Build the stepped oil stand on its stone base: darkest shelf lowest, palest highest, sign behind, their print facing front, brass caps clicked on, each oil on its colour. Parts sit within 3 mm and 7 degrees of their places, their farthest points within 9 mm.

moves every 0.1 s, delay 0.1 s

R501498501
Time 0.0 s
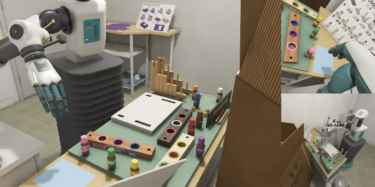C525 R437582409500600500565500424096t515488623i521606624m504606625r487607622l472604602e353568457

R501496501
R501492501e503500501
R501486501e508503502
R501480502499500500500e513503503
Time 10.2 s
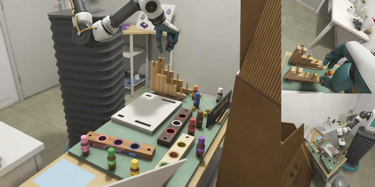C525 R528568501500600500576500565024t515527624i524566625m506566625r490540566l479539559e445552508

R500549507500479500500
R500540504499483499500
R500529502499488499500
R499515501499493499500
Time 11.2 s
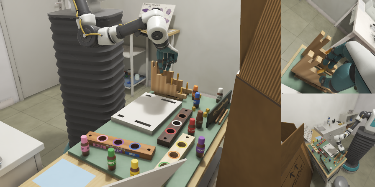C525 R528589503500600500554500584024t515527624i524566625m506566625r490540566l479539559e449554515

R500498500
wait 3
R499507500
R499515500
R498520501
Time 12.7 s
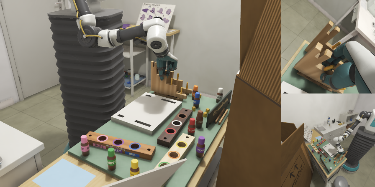C525 R528597502500600500554500584010t515533625i524558626m506558626r490540566l479539559e449555517

Rt501514495i498494497m500496497r500500497l501501498
Rt502518494i498492497m500493497
R499493502499501500500t502516495r500500497l501501497
R499483502499502500500r500500497
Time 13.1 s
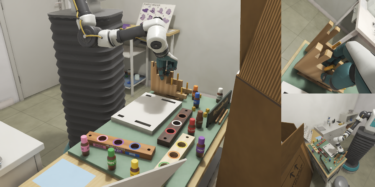C525 R528598502500600500554500584008t515535624i524557625m506558625r490540564l479539558e449555517

R499478501500506500500r500500497l500500498
R499479499500513500500r500500497l500500498
R499484497500518500500
R498486496500521500500r500501497l500501498
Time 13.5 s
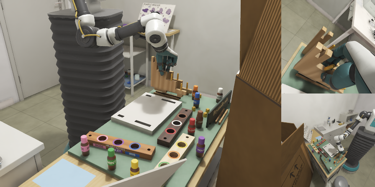C525 R528591502500600500561500579007t515535624i524557625m506558625r490540561l479540555e446555516

R497488494500521500500
R496489492500522500500
R496489489499522500500r500501498l500501498
R495489487499522500500
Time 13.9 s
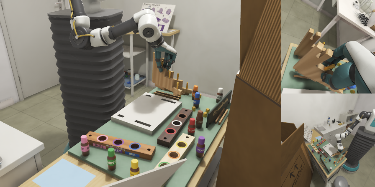C525 R527587499500600500581500559007t515535624i524557625m506558625r490541558l478541553e439557514

R495490485499521500500
R494491483500521500500r499501499
R494493482500521500500
R493493481500521500500
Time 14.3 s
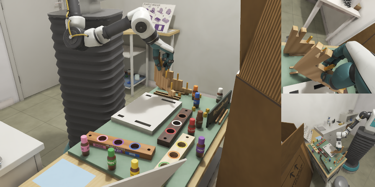C525 R525584493499600500594501533007t515535624i524557625m506558625r490542556l478542551e433557512

R492494480499521500500
R492494478499522500500
R492495477500522500500
R492496476500522500500
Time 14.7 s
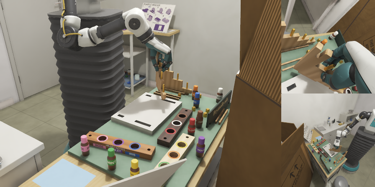C525 R522582485499600499600501505007t515535624i524557625m506558625r490542556l478542551e427555510

R491497475500521500500
R490498475499521501500
R490498475499521501500
R491499476500522500500
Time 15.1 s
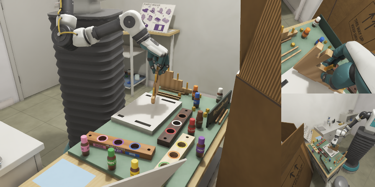C525 R519581476499600500598501479007t515535624i524557625m506558625r490542556l478542551e423554506

R491500475500522500500
R490500475500521500500
R490500476499521501500
R490501477499521501500
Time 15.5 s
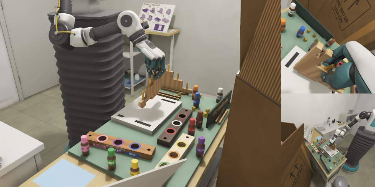C525 R515582465499600501586501449007t515535624i524557625m506558625r490542556l478542551e421552504

R491501478500522500500
R490502478500522500500
R490501478500522500500
R491502480499521501500
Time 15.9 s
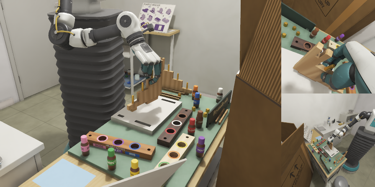C525 R511583456499600501567502426007t515535624i524557625m506558625r490542556l478542551e422552503

R492502481499521501500
R492502483500521500500
R492502484500521500500
R492502485500522500500
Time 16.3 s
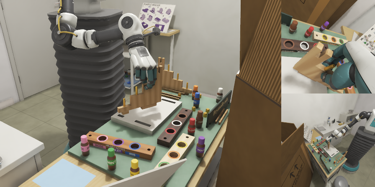C525 R507584448499600502543502410007t515535624i524557625m506558625r490542556l478542551e425552503

R492503486500522501500
R493502487500521500500
R494502488500521500500
R494502490500521500500
